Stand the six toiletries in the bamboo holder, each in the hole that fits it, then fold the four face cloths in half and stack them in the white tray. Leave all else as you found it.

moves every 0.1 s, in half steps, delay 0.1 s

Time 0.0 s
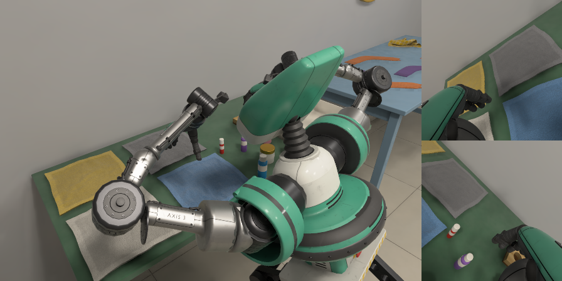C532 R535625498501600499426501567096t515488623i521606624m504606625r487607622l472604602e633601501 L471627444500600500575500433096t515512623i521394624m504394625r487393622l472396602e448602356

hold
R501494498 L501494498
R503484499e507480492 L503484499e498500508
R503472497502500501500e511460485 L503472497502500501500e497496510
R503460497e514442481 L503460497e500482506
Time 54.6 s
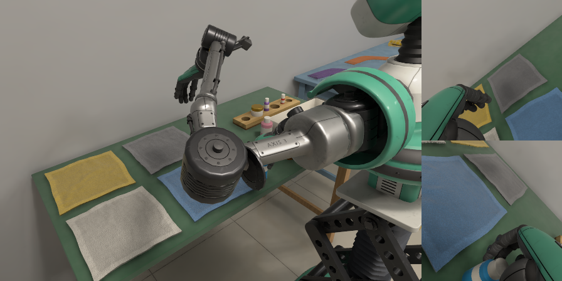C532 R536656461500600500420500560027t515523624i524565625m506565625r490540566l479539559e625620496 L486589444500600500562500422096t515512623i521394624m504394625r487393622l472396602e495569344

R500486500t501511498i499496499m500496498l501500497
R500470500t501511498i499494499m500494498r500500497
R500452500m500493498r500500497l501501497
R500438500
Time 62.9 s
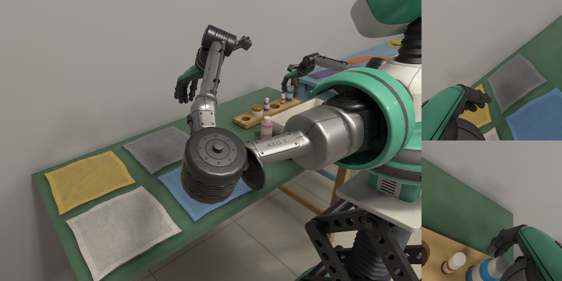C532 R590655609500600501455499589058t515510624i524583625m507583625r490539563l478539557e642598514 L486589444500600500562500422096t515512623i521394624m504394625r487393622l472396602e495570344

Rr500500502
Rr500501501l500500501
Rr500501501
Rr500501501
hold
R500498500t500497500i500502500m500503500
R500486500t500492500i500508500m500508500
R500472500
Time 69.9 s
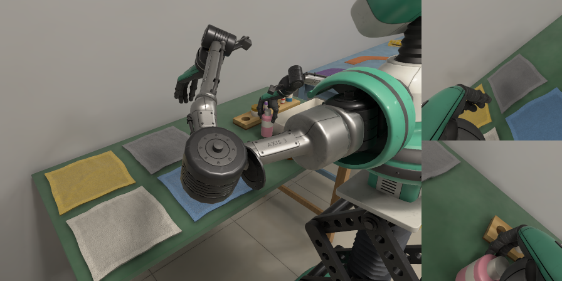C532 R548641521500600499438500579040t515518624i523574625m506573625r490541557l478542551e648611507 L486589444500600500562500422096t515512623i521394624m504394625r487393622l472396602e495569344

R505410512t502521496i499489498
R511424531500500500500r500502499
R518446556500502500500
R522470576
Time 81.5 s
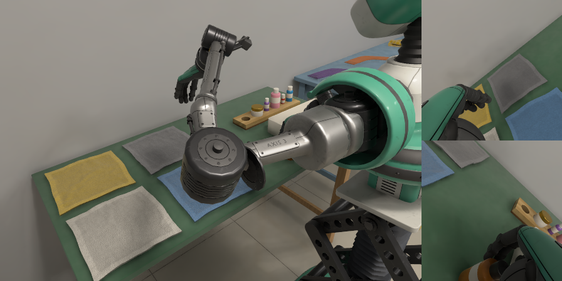C532 R566654491500600500431500573033t516520624i524567625m507568625r490540564l479539557e664616501 L486589444500600500562500422096t515512623i521394624m504394625r487393622l472396602e495570344

R499438502t500514497i499493498l500500498
R495424511t501516497i499492498m499491497r500500497l500500498
R487420527t501518496m500490497l500500498
R474438551498502499500t501519496i499491498r500501497l500501498e472474523
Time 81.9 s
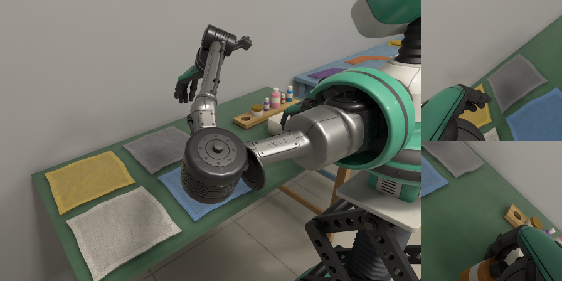C532 R566643491500600500431500573032t516520624i524567625m506567625r490540561l479540555e661614504 L486589444500600500562500422096t515512623i521394624m504394625r487393622l472396602e495570344

R465466573l500501498
R459486584500504500500i499492498m500490496
R458496588r500501499
R458498588l500501499
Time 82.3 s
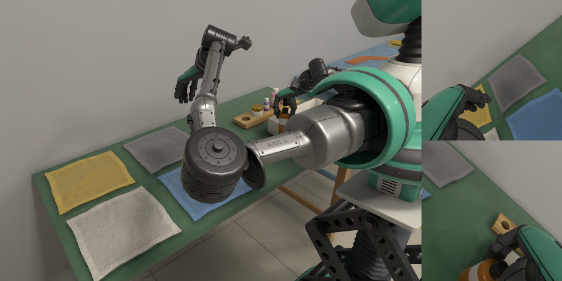C532 R559633505501600499433501574031t516520624i524566625m506567625r490541557l478541552e655610507 L486589444500600500562500422096t515512623i521394624m504394625r487393622l472396602e495569344

R458498588501504503500
R458498588r499501499
R458498588502504501500
R458500588e459482510
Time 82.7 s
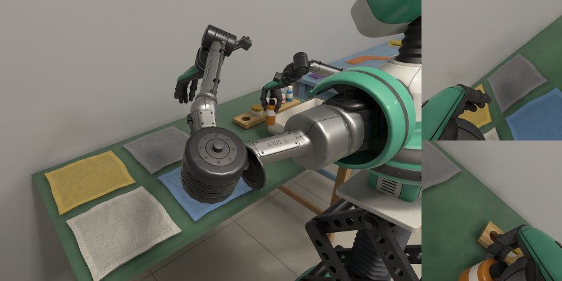C532 R551632521500600499434501575031t516520624i524566625m506567625r490542557l478542551e648608509 L486589444500600500562500422096t515512623i521394624m504394625r487393622l472396602e495569344

R458500588502504501500
R458500588
R458500588501504503500
R460504588
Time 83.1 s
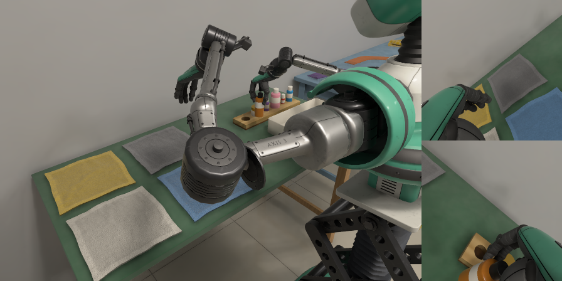C532 R540632542501600499436501577031t516520624i524566625m506567625r490542556l478542551e638604510 L485589444500600500562500422096t515512623i521394624m504394625r487393622l472396602e495569344

R461510584502502501500
R468526568502502501500
R478542545
R488552524502502501500
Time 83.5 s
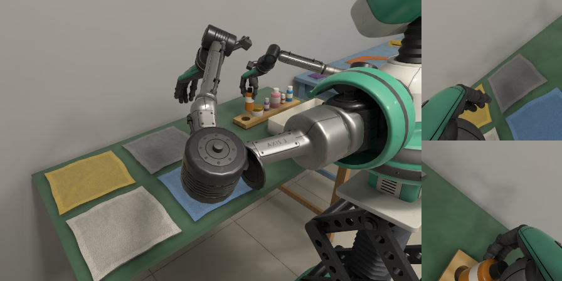C532 R532635559500600499437501578031t516520624i524566625m506567625r490542556l478542551e626600510 L485589444500600500562500422096t515512623i521394624m504394625r487393622l472396602e495569344

R498550508
R502540501
R501528498
R501514498
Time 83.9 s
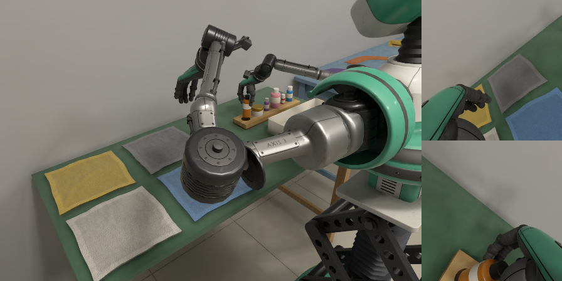C532 R530644562500600499438501578031t516520624i524566625m506567625r490542556l478542551e623602508 L485589444500600500562500422096t515512623i521394624m504394625r487393622l472396602e495569344

hold
hold
hold
R499500504
R496502505
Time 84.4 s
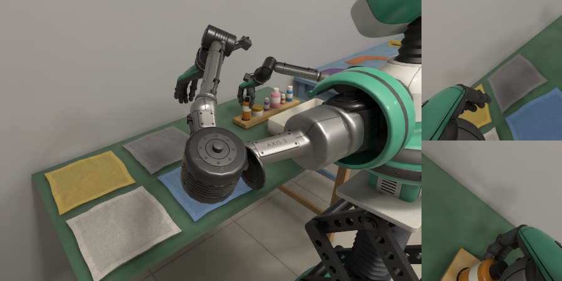C532 R530647562500600499438501578031t516520624i524566625m506567625r490542556l478542551e623603507 L485589444500600500562500422096t515512623i521394624m504394625r487393622l472396602e495569344

R497508503
R500514500
R502518501
R500516500
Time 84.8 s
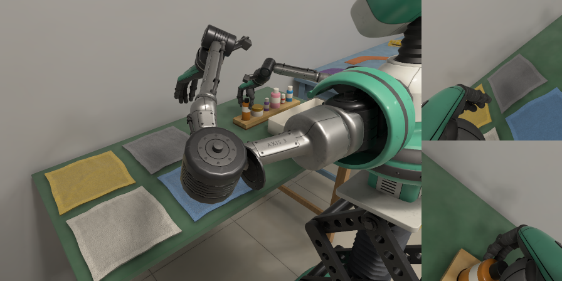C532 R530649563500600499438501578031t516520624i524566625m506567625r490542556l478542551e622603507 L485589444500600500562500422096t515512623i521394624m504394625r487393622l472396602e495569344

R500516500
R500516500
R500510500
Rt500519496m499489496r500501499
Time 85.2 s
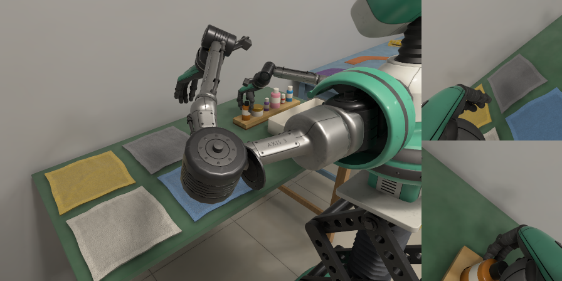C532 R530652563500600499438501578031t516520624i524566625m506567625r490542556l478542551e622604506 L485589444500600500562500422096t515512623i521394624m504394625r487393622l472396602e495569344

hold
hold
Rt500510498i500496499m500495498
Rt501500500i500500501m501500500r500499500
Rt500499500i500501500m501501500
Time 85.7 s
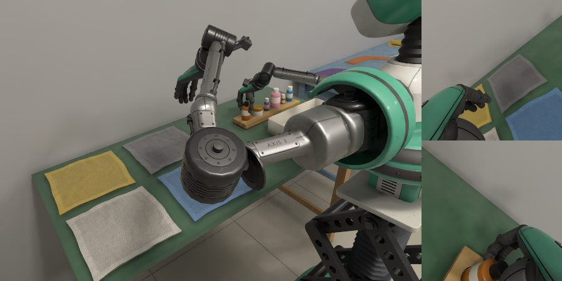C532 R529653563500600500438500578032t516520624i524566625m506567625r490543556l478542551e622604506 L486589443500600500562500422096t515512623i521394624m504394625r487393622l472396602e495569344

Rt500499500i500502500m500502500
R502502501t499499500i500502499m500502500
Rt500498500i500503500m500503500
Rt499492500i499512500m500510500r500499502l500499503
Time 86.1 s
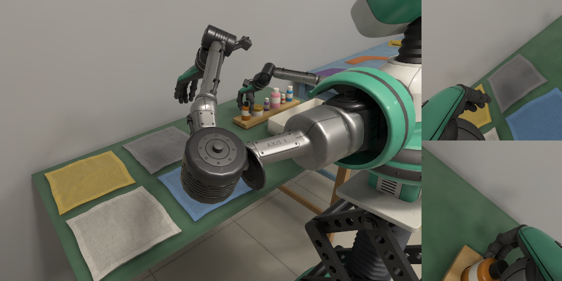C532 R530653563500600499438501578036t516517625i524569625m506569625r490542556l478542551e622604506 L486589444500600500562500422096t515512623i521394624m504394625r487393622l472396602e495569344

Rt499489500i499515500m500515500r500499506
Rt499492500i500512500r500499505l501498506
Rt500498500l500499503
Rm500502500r500500502l500500503
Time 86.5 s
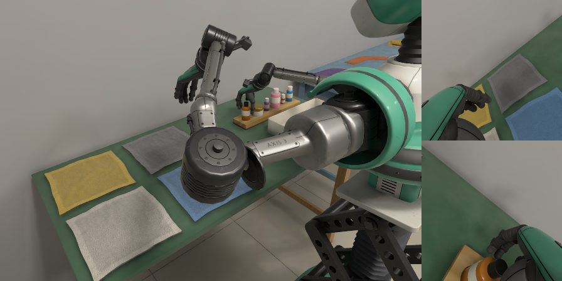C532 R530653563500600499438501578060t515508625i524583626m506584625r490541561l478540555e622604506 L486589444500600500562500422096t515512623i521394624m504394625r487393622l472396602e495569344

Rr500500502l500500502
hold
Rr500500502
Rr500500502l501500501
Rr500500502
Rr500500502
R500494500l500499501 L502502501t500495501i500505501m500506500r500506500l500504502
R500482500 L501510503t500489501i500511501m500511500r500511500l500508504
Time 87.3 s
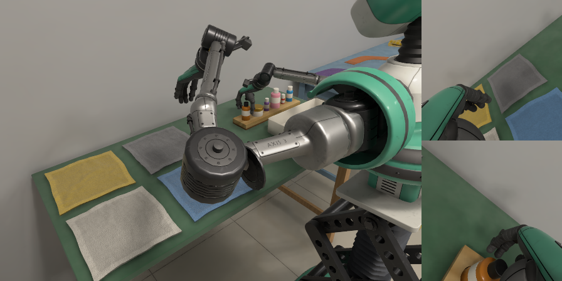C532 R530653563500600499438501578060t515509625i524584626m506584625r490541565l479540559e622604506 L486589444500600500562500422096t515512623i521394624m504394625r487393622l472396602e495569344

R500466500e505486510 L502520507t500489501i500512501m500512500r500512500l500508504
R500452500e507480513 L505528510500502500500t500488500i500512500m500512500r500512500
R501438496 L507538513t500488500i500511500m500512500r500512500l501506503
R500426492 L508546515500502500500t500490501i500504500m500503500r500506500l501507503
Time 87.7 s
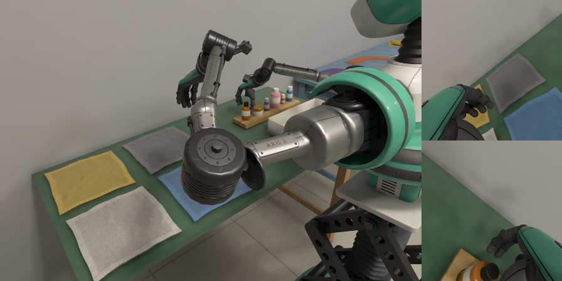C532 R530647563500600500438500578060t515509625i524584626m506584625r490540566l478539560e622602508 L486593445500600500562500421077t515500624i521408626m504407625r488406622l472404606e495570344

R505428476 L507552517t500498500m500501500r500501500l500508502
R511442451500502500500 L507552519501502498500t500498500i500501500m500501500r500502500
R513466431 L509552519t501484499i500510500m500506500
R514488421500502500500 L509552518500502500500t499500500i500501500m500502500r500502500
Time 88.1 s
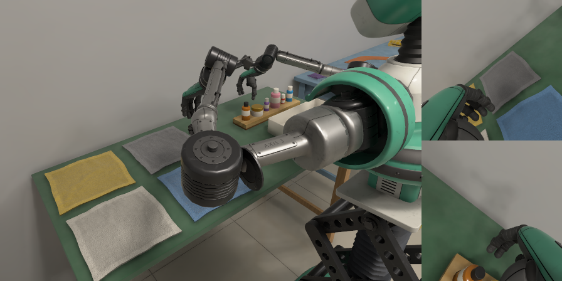C532 R531634559500600500438500578060t515509625i524584626m506584625r490540566l478539560e626599510 L487602448500600500561500421065t515492625i521412626m504411625r488412622l473412609e494572345

R515502417 L509552518t500496500i500503500m500503500r500501500
R516506415499502497500 L507552517t499508500i500497500m500501500
R514506414e520516496 L507554517502502501500m500501500
R514506414498502499500e518514495 L507554517
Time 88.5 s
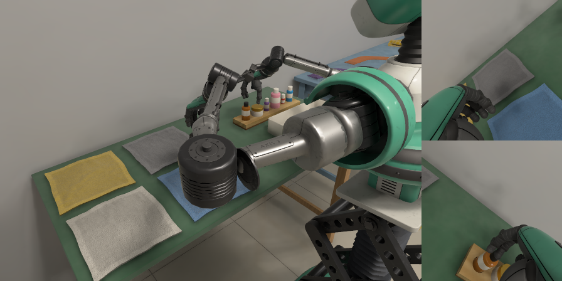C532 R534631540500600500439500579060t515509625i524584626m506584625r490540566l478539560e632604509 L489615453500600500560499420055t515487625i521417626m504416625r488415622l472413609e493575348

R514508414498504499500e513518493 L507552517500502500500
R516506415e509520492 L507552517
R516508415e505520489 L507552519500502500500
R515506417500502500500e502518488 L507552519
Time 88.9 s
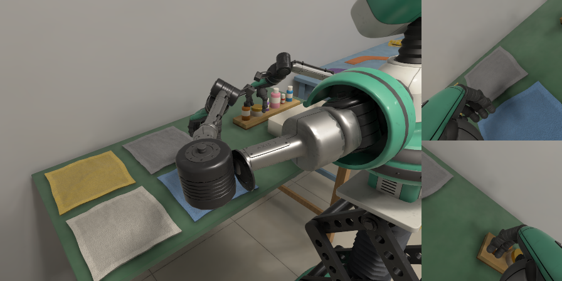C532 R538632522500600500441500581060t515509625i524584626m506584625r490540566l478539560e635608508 L490626456500600500559499419060t515491625i521416626m504416625r488415622l472413609e492579351

R513510416e496518486 L509552519502502501500
R513518416501502498500e494522486 L509552518
R513532433499502497500e497522484 L507548517
R508546454498502499500e505522485 L506544514500502500500
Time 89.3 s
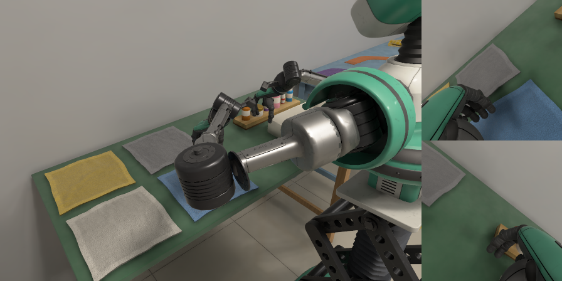C532 R541635505500600501442499582060t515509625i524584626m506584625r490540566l478539560e635612505 L492638460500600500558500418060t515491625i521416626m504416625r488415622l472413609e491584356

R505552476 L505538512
R502548492 L505530512
R500538500 L503524509
R500528500 L503518505
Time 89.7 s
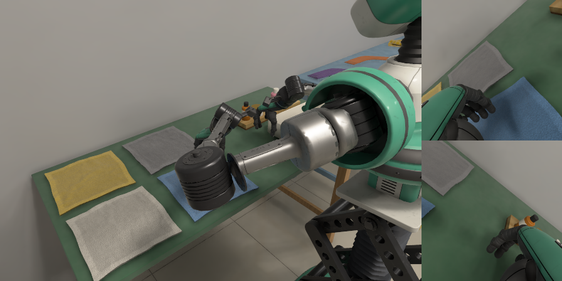C532 R542645498500600500443500582060t515509625i524584626m506584625r490540566l478539560e637616503 L493646463500600500557500418060t515491625i521416626m504416625r488415622l472413609e491587359

R500518500 L501510503
R500508500
hold
hold
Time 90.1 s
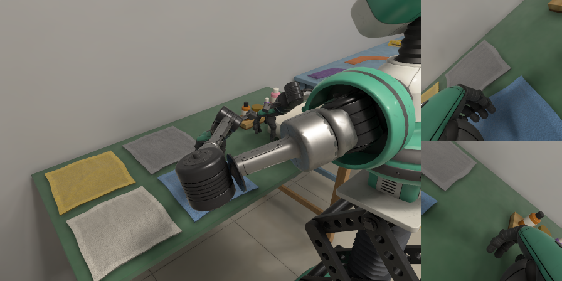C532 R542649498500600500443500582060t515509625i524584626m506584625r490540566l478539560e638617502 L493649464500600500557500418060t515491625i521416626m504416625r488415622l472413609e491589360

hold
Lt500502500i500497500m500498500r500501500
Lt500509501i501490501m500493501r500516495l501508501
Lt500516500i502486501m501485501r501538478l504531495
Lt501518498i503483498m502481500r502541458l507547473
Li502488498m502485499r503527456l505537457
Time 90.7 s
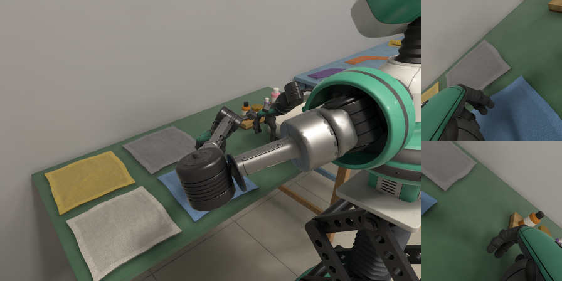C532 R542649498500600500443500582060t515509625i524584626m506584625r490540566l478539560e638617502 L493649464500600500557500418084t515503625i522403627m505406627r488443609l475434608e491589360

Lt500507498i501494498r502509470l503517459
Ll500501477
Lt500501500r500501494l500499491
Lr500500495l500500496
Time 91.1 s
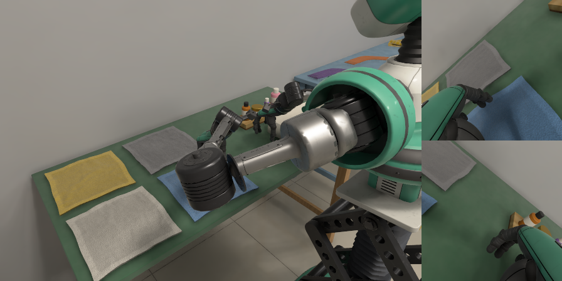C532 R542649498500600500443500582060t515509625i524584626m506584625r490540566l478539560e638617502 L493649464500600500557500418096t515512623i524395624m506394625r490460571l479461564e491589360

B500504500
B500514500
B500526500
B500537501
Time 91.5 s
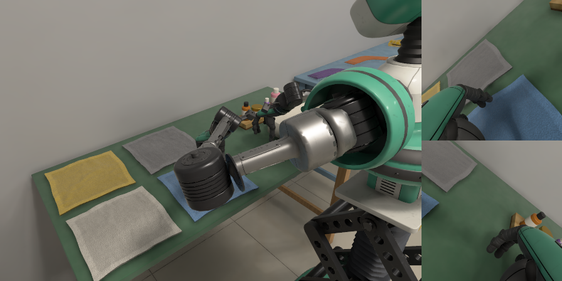C532 R540649497499600500443500582060t515509625i524584626m506584625r490540566l478539560e636617500 L491649463500600500557500418096t515512623i524394624m506394625r490460566l479461560e490589359

B500545501
B500550501
B500550501
B500547501
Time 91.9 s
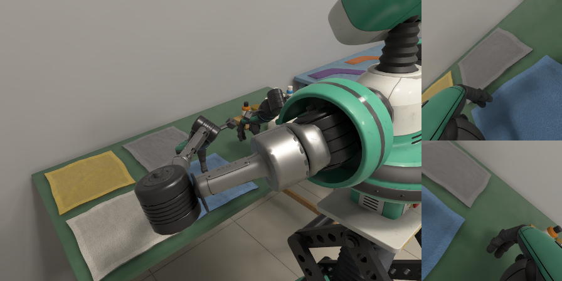C532 R524649484500600500443500582060t515509625i524584626m506584625r490540566l478539560e622617489 L475649449500600500557500418096t515512623i524394624m506394625r490460566l479461560e476589347

B500541500
B500533500
B500521500
B500509500
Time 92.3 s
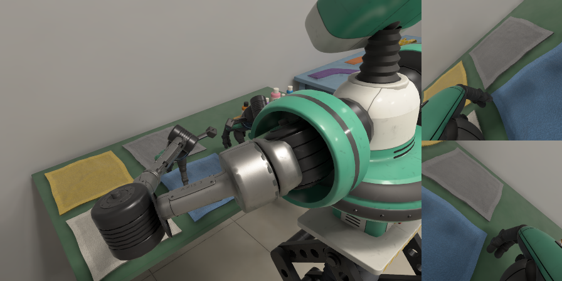C532 R511649473500600500443500582060t515509625i524584626m506584625r490540566l478539560e608617478 L462649439500600500558500418096t515512623i524394624m506394625r490460566l479461560e462589336

hold
hold
hold
hold
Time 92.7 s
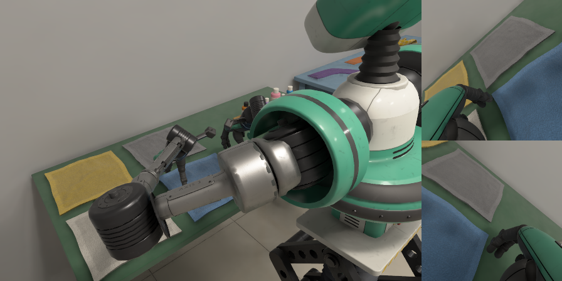C532 R511649473500600500443500582060t515509625i524584626m506584625r490540566l478539560e606617477 L462649439500600500557500418096t515512623i524394624m506394625r490460566l479461560e460589335

hold
R499506497 L500506500t500495501i500509501m500505500
R499512497 L503512503t500489501i500514501m500511500
R497520497 L505520506t500489501i500514501m500512500
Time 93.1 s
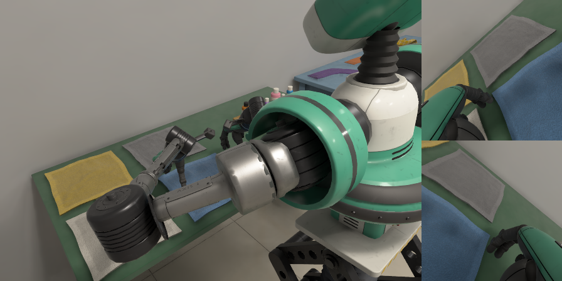C532 R510650473500600500443500582060t515509625i524584626m506584625r490540566l478539560e606618476 L461650439500600500558500418096t515509624i524400625m506397625r490460566l479461560e460589335

R494526494 L503526505t500488500i500512500m500512500
R492530491 L501530503t500488500i500505500m500512500
R492528491 L501530503t500495500i500504500m500505500
R494528494500502500500 L503528503t500495500i500503500m500505500
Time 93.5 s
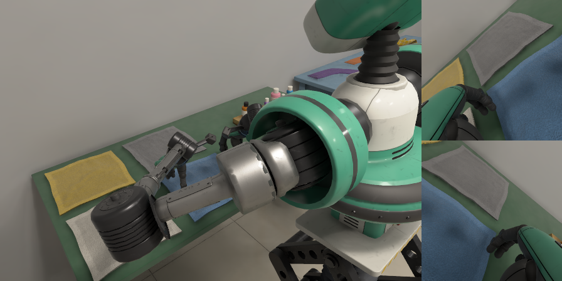C532 R509655471500600500443500582060t515509625i524584626m506584625r490540566l478539560e605619475 L462655439500600500557500418066t515494624i524413626m506413625r490460566l479461560e460591336

R495530494 L503528505500502500500t500493500i500504500
R497530495 L501528504t500498500i500501500
R497530497 L500528500t500495500i500503500m500503500
R499526497 L500526500t500502500i500499500m500501500
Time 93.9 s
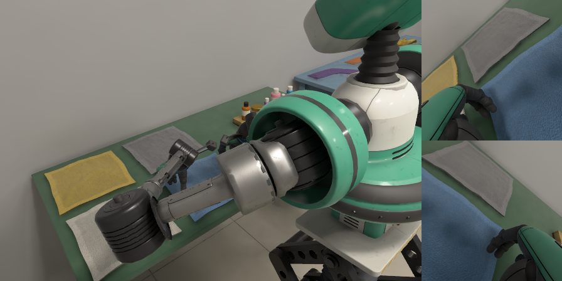C532 R508661470500600500443500582060t515509625i524584626m506584625r490540566l478539560e605621473 L462661440500600500557500418058t515489624i524416626m506415625r490460566l479461560e461594338

R501524498 L500524500
R502520501 L502518501i500499500m500499500
R499516502 L500514500
R500510500 L500512500
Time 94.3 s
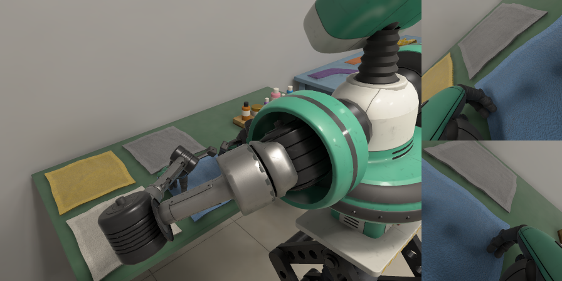C532 R508667470500600500443500582060t515509625i524584626m506584625r490540566l478539560e605623471 L462666440500600500557500418059t515491624i524416626m506416625r490460566l479461560e461596338

R500508500 L500508500
hold
L501502498
hold
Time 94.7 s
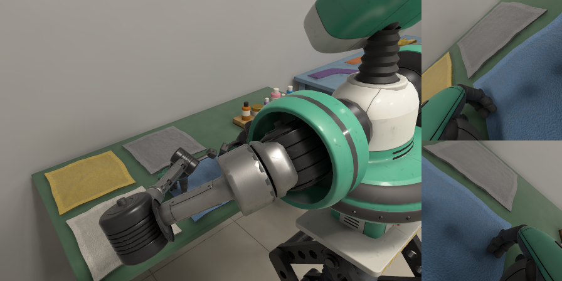C532 R508668470500600500443500582060t515509625i524584626m506584625r490540566l478539560e606623471 L462668440500600500557500418060t515491624i524416626m506416625r490460566l479461560e461597339

hold
R501504498 L500504500
R501506498 L500506500
Ri499501500
R500506500 Lm501500500
hold
Rt500500499
Rt500502500i500498500m500497500 Lt500497500i500502500m500503500
Rt500505500i500496500m500495500 Lt500495500i500505500m500505500
Rt500506500
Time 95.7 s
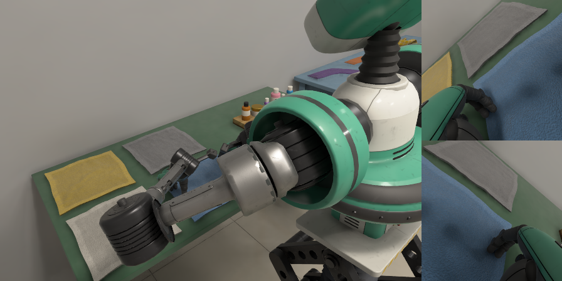C532 R507668470499600500443500582060t515509624i523584626m506584625r490540566l478539560e605623471 L462668440500600500557500418060t515491624i524416625m507416625r490460566l479461560e462597338

Rt500505500i500495500m500495500 Lt500495500m500505500
Rt500501500m500495500 Lt500495500i500505500m500505500
Rm500495500 Lm500505500
Ri500495500m500495500 Lt500495500i500505500m500505500
Rm500495500 Li500505500m500505500
Ri500495500m500495500 Lt500495500m500506500
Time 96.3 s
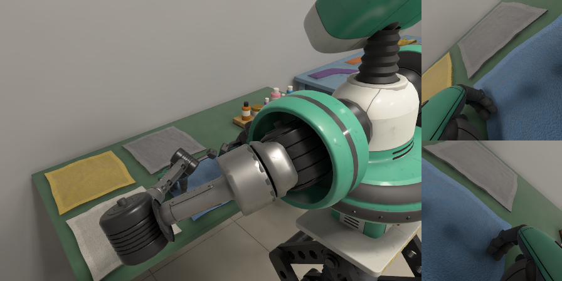C532 R507668470499600500443499582056t515509624i524581626m506579626r490540566l478539560e605623471 L462668441500600500557500418053t515488625i524419626m507420626r490460566l479461560e462597339

Ri500495500m500494500 Li500505500
Ri500495499 Lt500495500i500506500m500506500
Ri500494499m500494499 Lt500495500i500506500m500506500
Ri500494500m500494499 Li500506500m500507500
Rm500494499 Lt500495500i500507500m500502499
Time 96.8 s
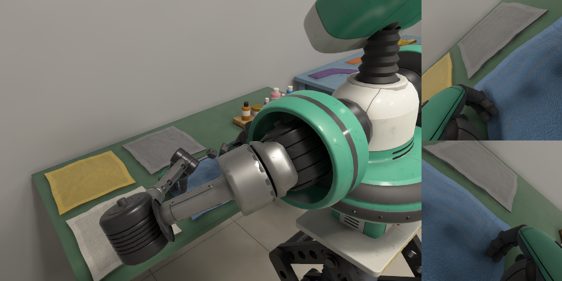C532 R507668470499600500443499582052t515508624i524576625m506575626r490540566l478539560e605623471 L462668441500600500557501418046t515485625i524423626m507424626r490460566l479461560e462597339

Ri500495500m500495500 Lt500495500i499507500
Rt500501500i500494500m500495500 Lt500495500i499508500
Ri500493500m500495500 Lt500494499i499504499
Ri500493499m500494499 Lt500494500
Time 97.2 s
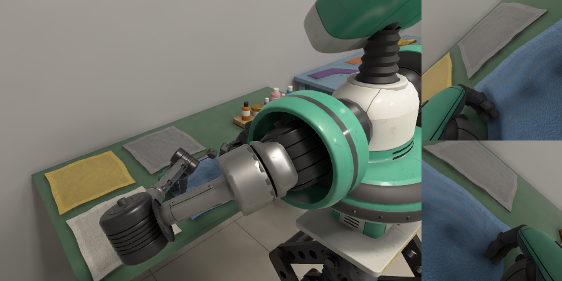C532 R507668470499600500443499582048t515509624i524573626m507571626r490540566l478539560e605623471 L462668441500600500557501418042t515483625i524427627m507425625r490460566l479461560e462597339

Ri500492499m500494499 Lt500494500
Ri500497499m500494499 Lt500494500
Rm500495500 Lt500493500i500502500
Rm500495500 Lt500492499
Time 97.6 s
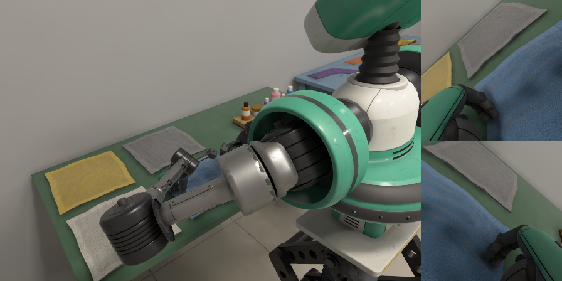C532 R507668470499600500443499582043t515509624i524569625m507565625r490540566l478539560e605623471 L462668441500600500557500418038t515479625i524427626m507425625r490460566l479461560e462597339

Rm500495500 Lt500496499
Rm499494499 L500506500500500500500t501483496i499510498m499508498r500499499l500499499
Rt501510500i499497500m499495498 Lt502471491i498516496m499514496r500500497l501500497
Rt501525497i498490498m499490495r500500497l501501498 L501506498t504465486i498520494m499518494l501500497
Rt503538492i498484495m499484492 Lt503474488i498517495m500514495r500500497l501499497
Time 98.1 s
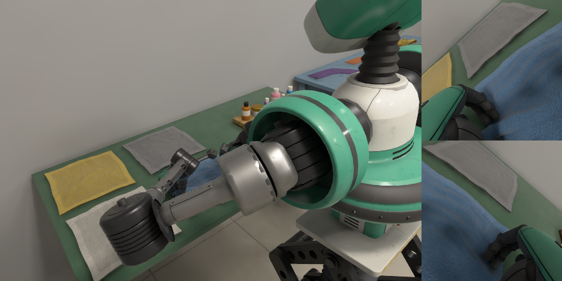C532 R507668470499600500443499582042t515509624i524569625m506563626r490540566l478539560e605623471 L462668441500600501557501418017t516464622i523433625m506431624r490460565l479461559e462597339

R503506499501500498500t503538489i498482494m499483492r500500497l501500497 Lt502484492i499513496m500509497r500500497l501500497
Rt503529490i498485495m499487495r500500497l501500498 Li499513496l500500498
Rt502519493m499489497r500500497l500500498 Lt502484492i498514496m499509498r500500497l500500498
Rt502520492i499489497m500488496r500500497l500500498 Lt502483492i498515496m499509497r500500497l500500498
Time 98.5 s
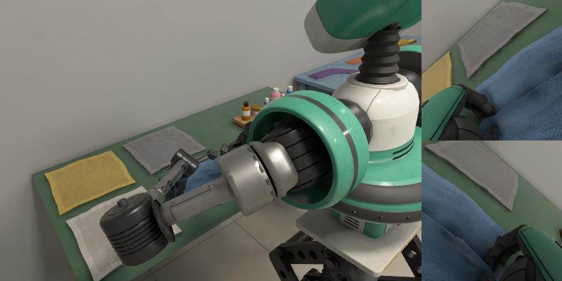C532 R508668470500600500443500582003t516535621i522556622m505551620r490540563l479539557e605623471 L462668440500600500557500418000t517454619i523438624m506439622r491460562l479461555e462597338

Rt503521492i499488497m501488496r500500497l500500498 Lt502482491i498516495m499510496l500499498
Rt503523491i499487496m502488496l500501498 Lt502481490m500510496r499499498l500499498
Rt502524490i498486495m501487494r500501497l500501498 Lt502480490i498517494m500511496
Rt502527489i497485495m498484493l500501498 Lr499499499l500499499
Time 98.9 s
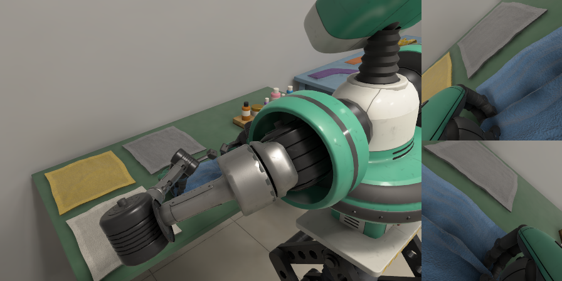C532 R507668470500600500443500582001t517534622i523553623m506548623r490540559l479540554e605623471 L462668440500600500557501418000t517454620i524439625m505441622r491460558l479460553e462597338

Rt501528488m498484492l500501498 Lr500499499l500499499
Rt501529488i495486494m498483492r500501499 Lt501478489i497518494m499511495
Rt502531487i495485494l500501499 Lr500499499l500499499
Ri496484493r499501499 Lr500499499
